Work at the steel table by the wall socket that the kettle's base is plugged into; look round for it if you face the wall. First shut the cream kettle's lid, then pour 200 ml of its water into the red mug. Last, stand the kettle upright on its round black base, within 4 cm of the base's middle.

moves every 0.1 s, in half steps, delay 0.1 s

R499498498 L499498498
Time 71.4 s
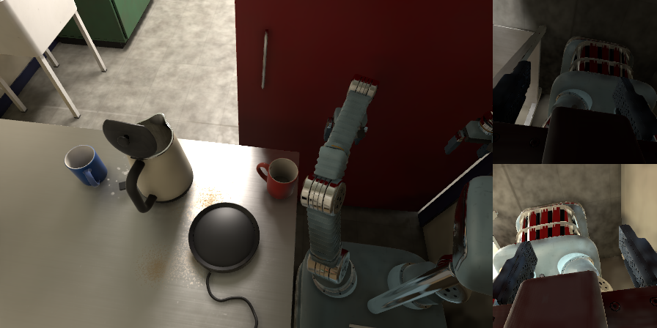C557 R685713392500600500599500486094e691680317 L585713406500600500599500486094e554682338

R499492498 L499492498
R499478498e499482503 L499478498e501482502
R499458498e499464503 L501458497e501464502
R501444497e499450503 L501444497e501450502
R501440497e497450503 L499440498e503450503
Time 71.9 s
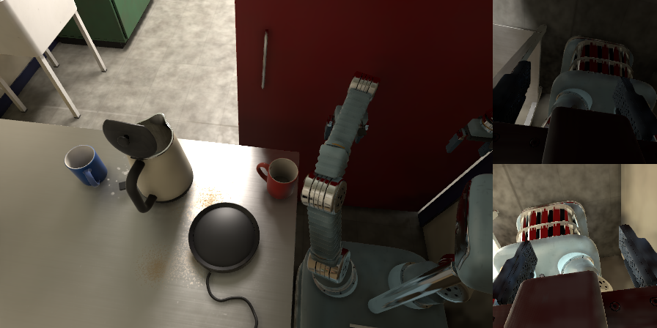C557 R685706392500600500599500486094e691675317 L585706406500600500599500486094e554676338

R500446500e497452503 L500446500e503452503
R499458498e500452500 L502456499e500452500
R499476498e503466497 Le497466497
L499490498
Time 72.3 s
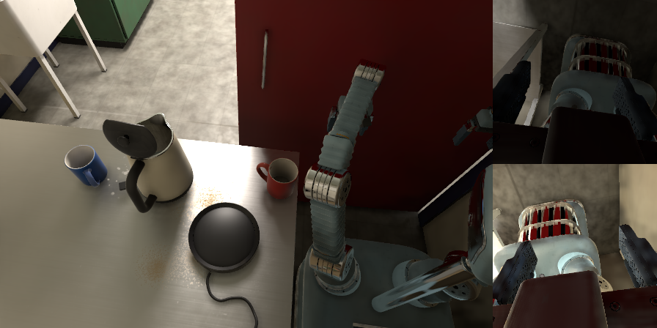C557 R685698392500600500599500486094e691666317 L585699406500600500599500486094e554668338

hold
hold
hold
hold
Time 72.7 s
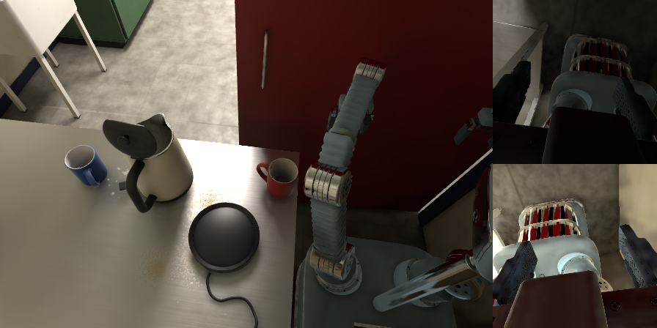C557 R685698392500600500599500486094e691666317 L585699406500600500599500486094e554667338

hold
L503492501504500500500
L504482505511500500500
L509466507520502500500
L514450512530502500500e489498485
L518436512539502501500e488498481
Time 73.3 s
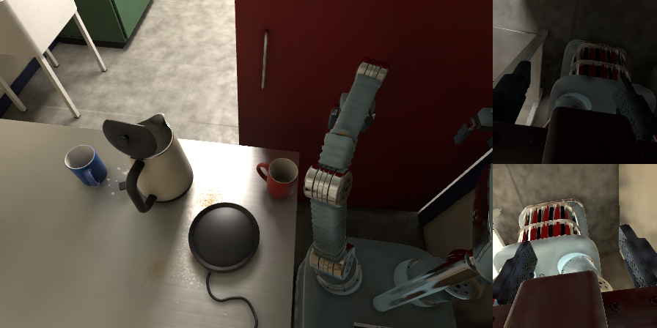C557 R685698392500600500599500486094e691666317 L587694408500599511599502485094e553667336

L521422513546500500500e488498477
L525406509549502498500e490496472
L529392503553502497500e491496469
L532388493554502494500e494496466
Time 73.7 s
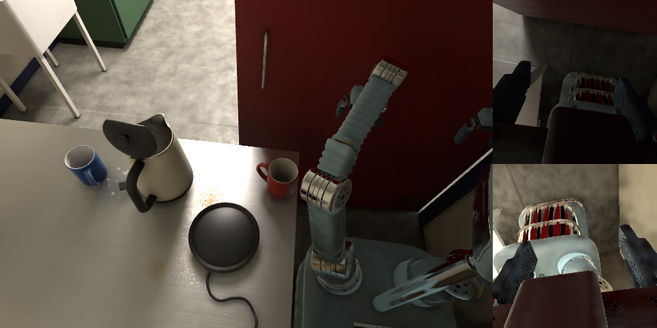C557 R685698392500600500599500486094e691666317 L590680410500593537599505486094e551666331

L535384485553502492500
L534390479549502492500
L531402476543502495500
L527418476535502496500
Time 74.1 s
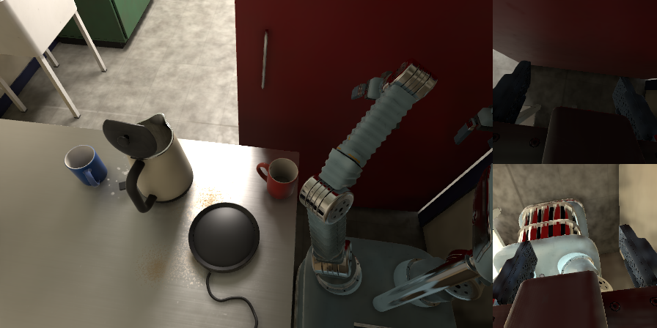C557 R685698392500600500599500486094e691666317 L597659408505576565599506487094e550666325

L519438479526502495500
L512462486516502497500
hold
hold
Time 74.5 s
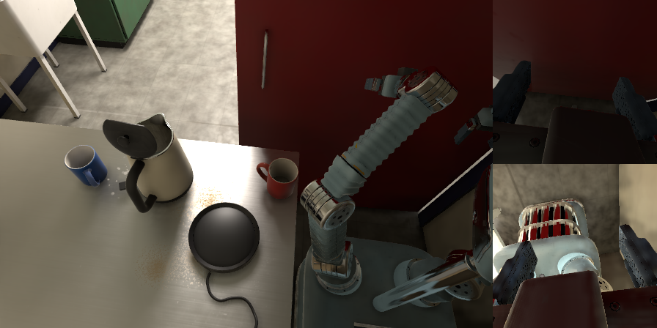C557 R685698392500600500599500486094e691666317 L600649404507564576599506486094e550666323

hold
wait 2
L500496496
hold
hold
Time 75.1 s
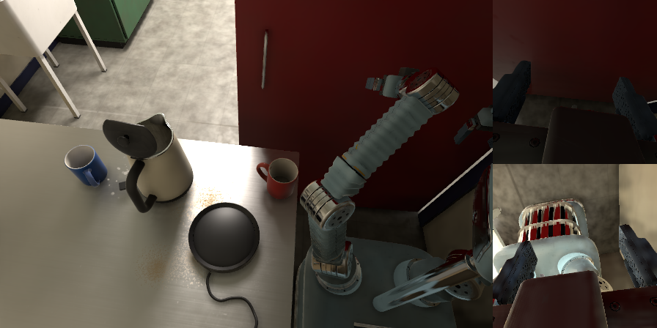C557 R685698392500600500599500486094e691666317 L600649404507564577599506486094e550666323

L499496498
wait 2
L477498503500494496460
L453500507503488492460
L419500513505480487460
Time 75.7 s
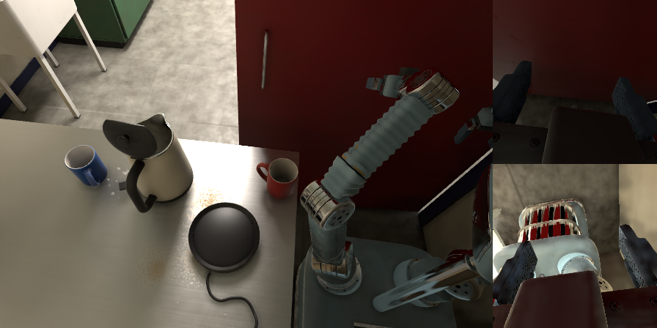C557 R685698392500600500599500486094e691666317 L598649405506564577599504488078e549666321

L395500514506474484460
L381498516508468483460
L377498511509468485460
L377496507510466487472
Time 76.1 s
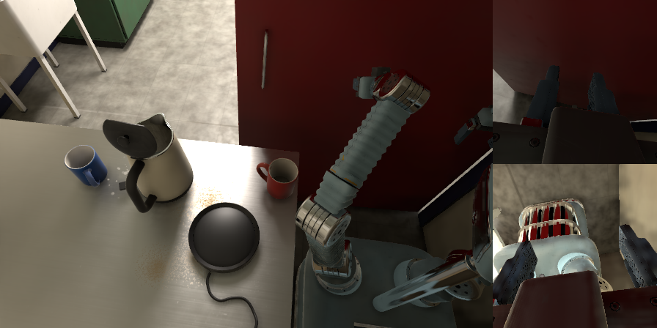C557 R685698392500600500599500486094e691666317 L576649408497559580599493508014e546667310

L374496502510466487500
L377494496511466489500
L377492492509464492500
L377488483511464495500
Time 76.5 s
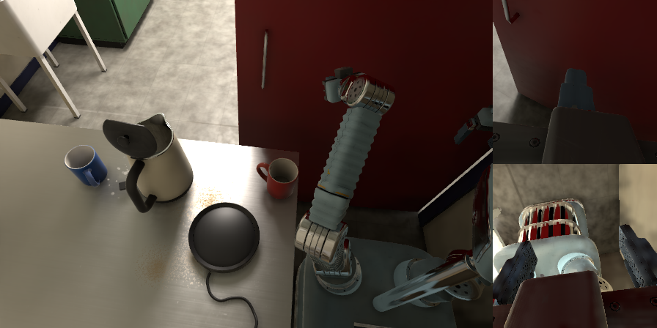C557 R685698392500600500599500486094e691666317 L555649409486555582595485526000e545668302

L378488478510464498500
L380484469511462500500
L380484464510462502500
L383480454511460504500
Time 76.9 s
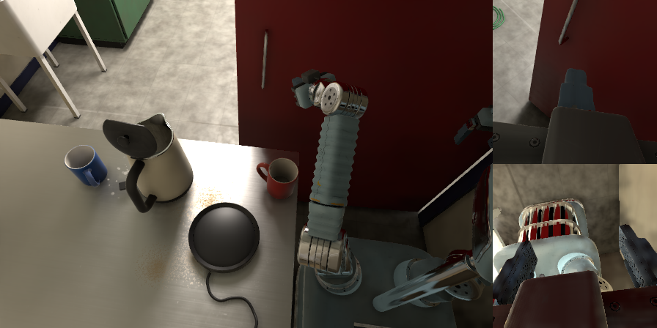C557 R685698392500600500599500486094e691666317 L528647404464550579585481550000e546669297

L386480447508462508500
L389478439506460508500
L393476433505460511500
L398474424504458514500
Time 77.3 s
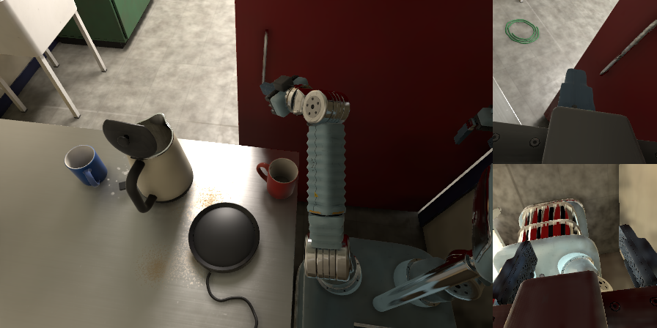C557 R685698392500600500599500486094e691666317 L510644395446545571573482566000e548669292

L404472419502460514500
L409468410500460515500
L415468408497460514500e514498492
L419468402496458515500e515498494
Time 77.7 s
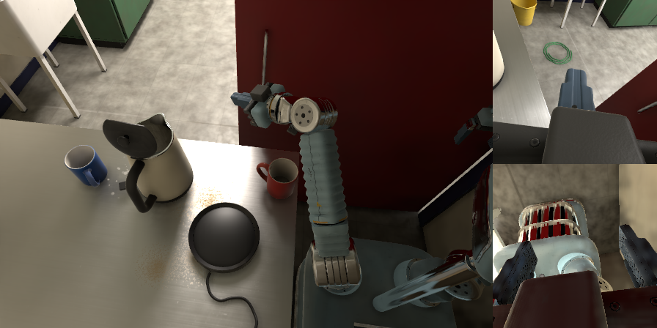C557 R685698392500600500599500486094e691666317 L491639380426539555555487583000e552669290

L424468400495460513500e515498496
L431468395495460513500e519498498
L436468390493460514500e517498499
L439468387493460514500
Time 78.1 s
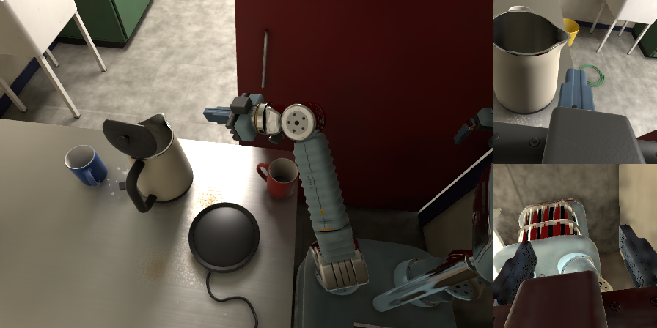C557 R685698392500600500599500486094e691666317 L477633361411533532532494594000e555669289

L443466387492460512500
L449466385492462512500
L452468388492462512500
L464472405495470509500
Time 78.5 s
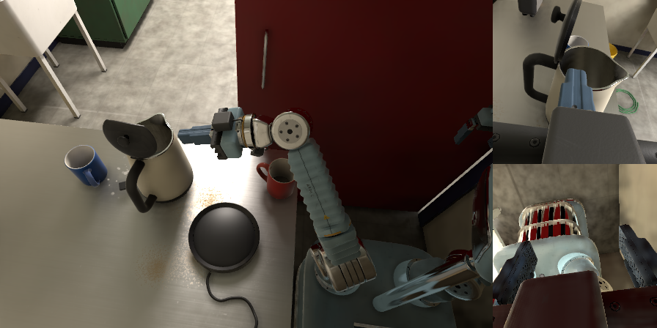C557 R685698392500600500599500486094e691666317 L465627337403526504505501600000e557668290

L474478429496476506500
L487486460
L495492483499494503500
hold
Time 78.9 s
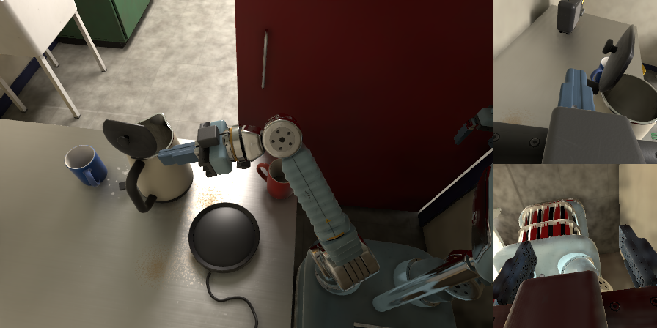C557 R685698392500600500599500486094e691666317 L461625327403523494494503600000e557668291

hold
hold
hold
L502498499
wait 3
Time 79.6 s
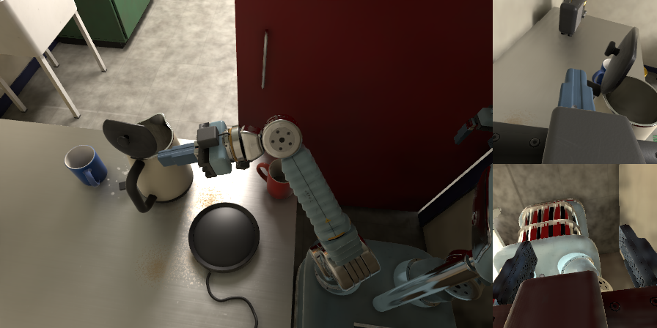C557 R685698392500600500599500486094e691666317 L462625328403523493494503600000e558668291

L482502494
L460506493
L429514496
L411518505
L413516531503504503500
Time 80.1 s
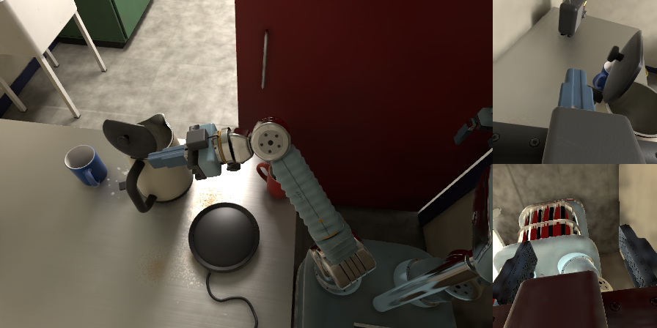C557 R685698392500600500599500486094e691666317 L452627327403523493494503600000e553668294

L431510558505508507500
L467500586508514509500
L495492600511518511500
L504494611514524512500
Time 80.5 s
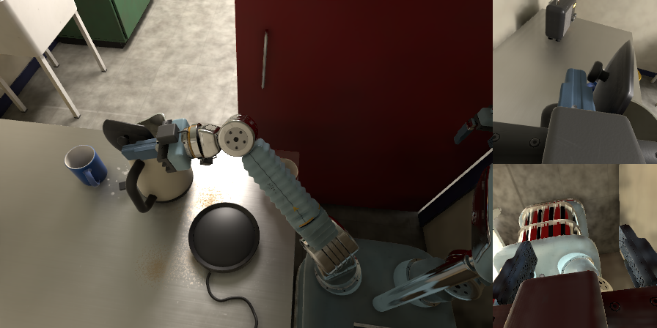C557 R685698392500600500599500486094e691666317 L441629339402519500500499600000e548667301

L498500607514526512500
L491504591513522510500
L491504565512518508500
L493502535
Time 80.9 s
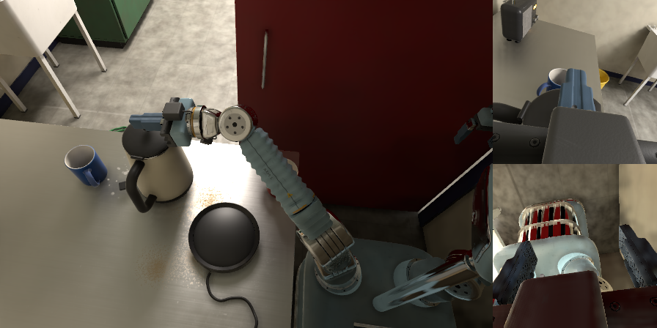C557 R685698392500600500599500486094e691666317 L441629358402512516514491599000e546667305

hold
hold
hold
hold
hold
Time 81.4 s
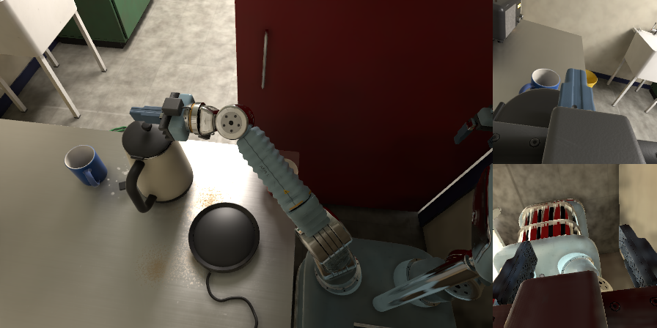C557 R685698392500600500599500486094e691666317 L440630362402511519518489598000e546668305

hold
L502494495
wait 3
L501498497
L501502497
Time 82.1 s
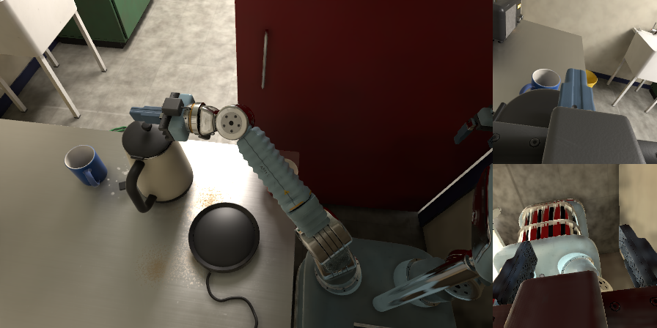C557 R685698392500600500599500486094e691666317 L440630361402511519518489598000e546668305

L501506497
L501508497
L501510497
L501510497e499502487
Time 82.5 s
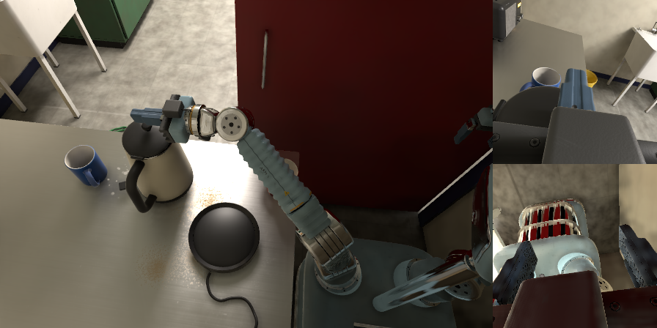C557 R685698392500600500599500486094e691666317 L440632361402511519518489598000e546667303

L501510497
L503508497
L503510497
L503510497
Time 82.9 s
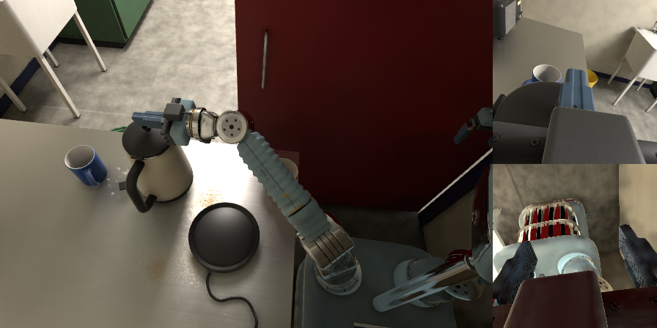C557 R685698392500600500599500486094e691666317 L440634361402510519518489598000e547668301

L501512497
L501516497
L499520498
L500522496
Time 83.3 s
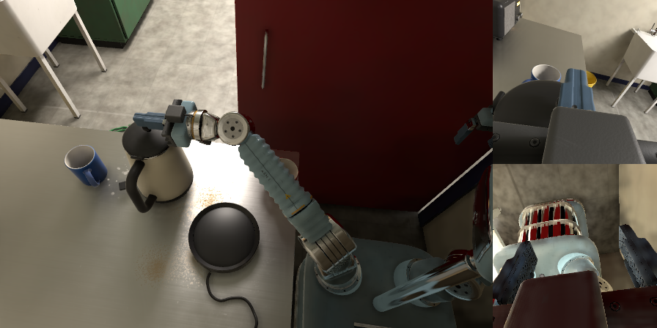C557 R685698392500600500599500486094e691666317 L440635362402509520519489598000e547668300

L498498496499500498500
hold
hold
hold
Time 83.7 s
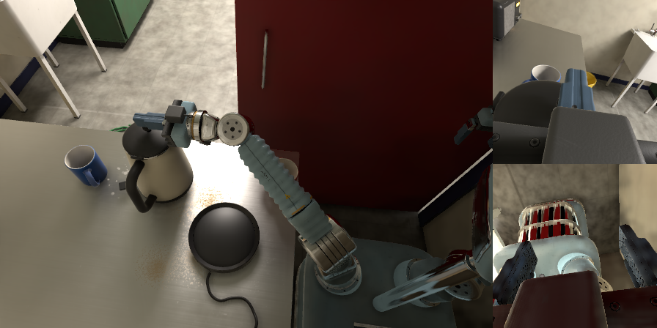C557 R685698392500600500599500486094e691666317 L440635362402509520519489598000e547668301

hold
hold
L516488487
L533478475499498503540
L555470450497498503540
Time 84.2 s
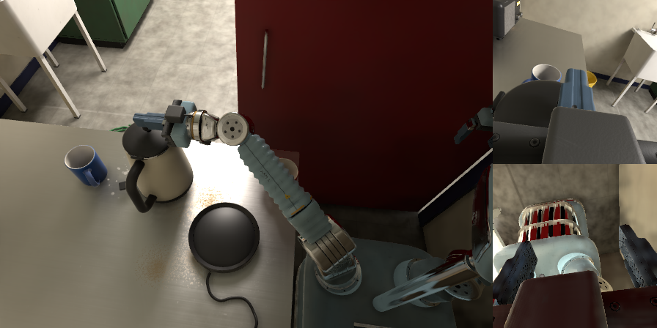C557 R685698392500600500599500486094e691666317 L442633360402509519518489598000e548668299

L567474432496496502540
L565488413494494496539
L557508404490494491500
L540534405488492488500
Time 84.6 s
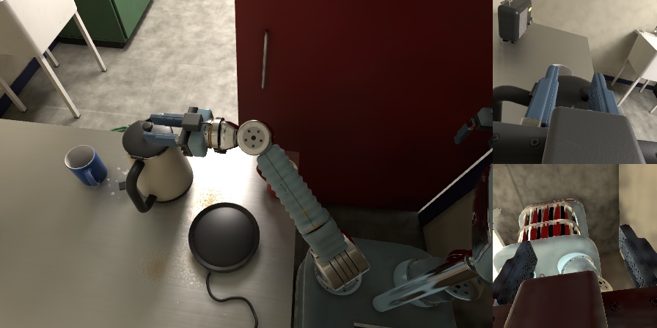C557 R685698392500600500599500486094e691666317 L453631348402510516516492598051e556669286

L524554409488492483500
L502576423490492481500
L485590439491492480500
L471600458494492481500e502514473
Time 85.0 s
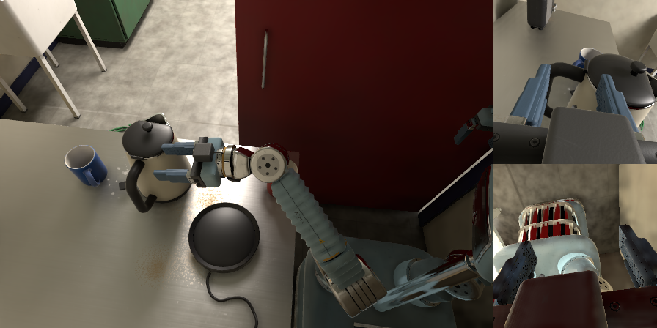C557 R685698392500600500599500486094e691666317 L456645331403523510510499600054e561673277

L466598471497492484500
L466582482499494487500
L474560489499496492500
L485532496
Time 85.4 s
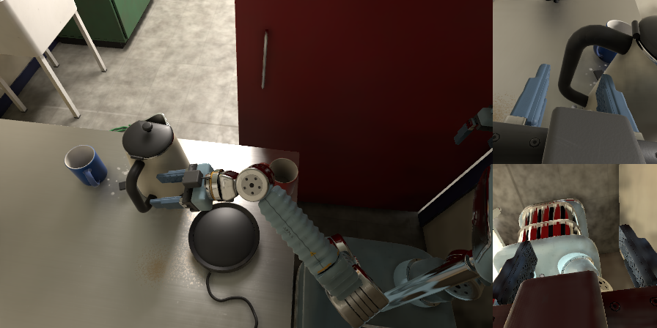C557 R685698392500600500599500486094e691666317 L450660327405530506506500600054e560674274

L495512498
hold
hold
hold
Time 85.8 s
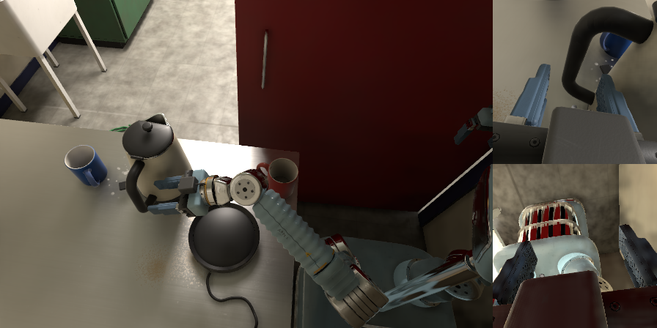C557 R685698392500600500599500486094e691666317 L449663326405531505505500600054e560674274

hold
hold
L501496502
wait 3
L488500498
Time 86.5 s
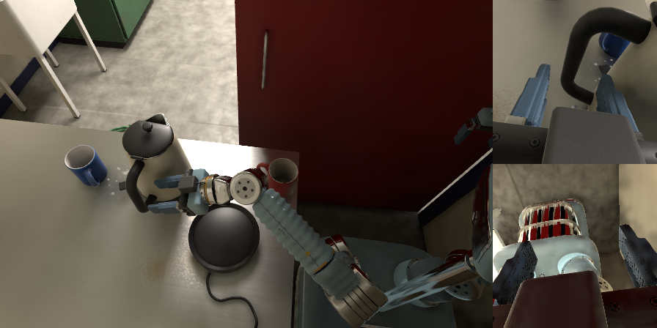C557 R685698392500600500599500486094e691666317 L449663327405531505505500600054e560674275

L476504499
L459510500500498500500
L448514500
L442516501
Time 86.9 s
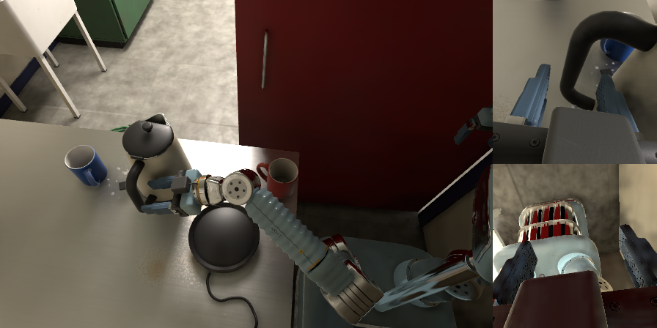C557 R685698392500600500599500486094e691666317 L442665327405532504505500600054e557673278

L444516500
L455512502
L466508502
L480502500
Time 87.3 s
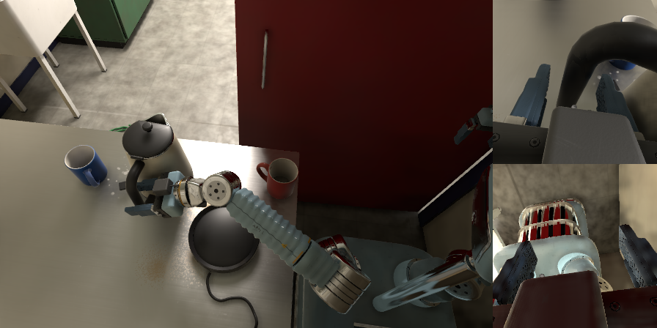C557 R685698392500600500599500486094e691666317 L432668328405532504505500600054e551672282

L493500499
hold
L504496498500500500460
L502496499500500500460
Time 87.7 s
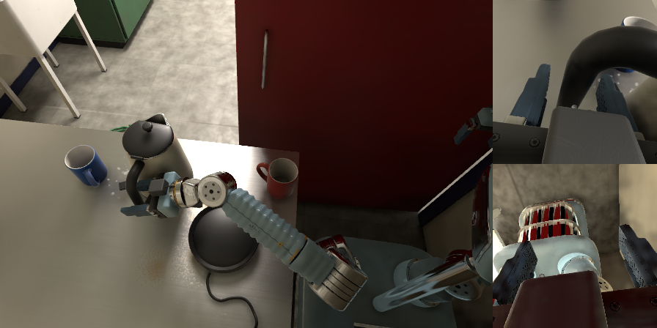C557 R685698392500600500599500486094e691666317 L431668328405531504505500600048e551672283

L501496497500500500460
L501498497502500499466
hold
L502498499502500499500
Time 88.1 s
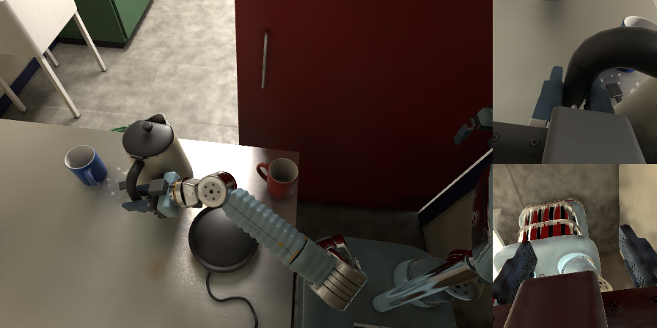C557 R685698392500600500599500486094e691666317 L431668328405532504505501600027e551672282

hold
hold
L503492501509500501500
L503486501515500500500
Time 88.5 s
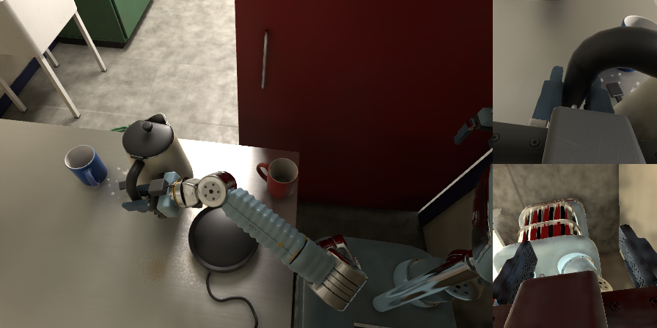C557 R685698392500600500599500486094e691666317 L431668328405532504505502600027e551672283

L503476503522500499500
L504466500524500501500
L508460499522500499500
L510462498
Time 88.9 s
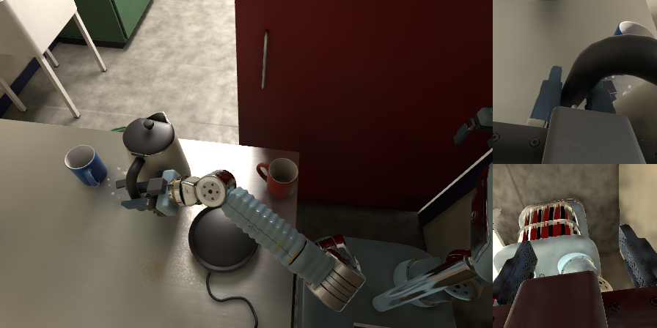C557 R685698392500600500599500486094e691666317 L432664328405532507505493600030e550673282

L509468501513500499500e491504495
L511468500
hold
L506484499511500500500
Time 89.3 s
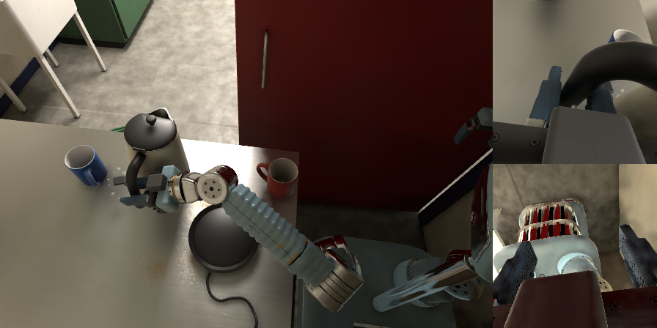C557 R685698392500600500599500486094e691666317 L433661328406532507505492600031e549673282

hold
L504492498513500499500
L504492498514500498500
hold
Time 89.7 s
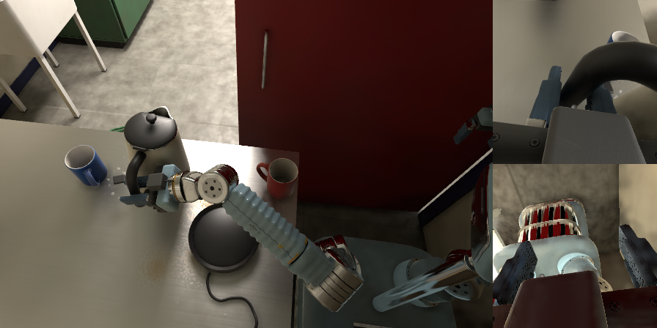C557 R685698392500600500599500486094e691666317 L433661328406532508505490599031e549673282

L504490498513500499500
hold
L504490494511500495500
L503488492509502490500
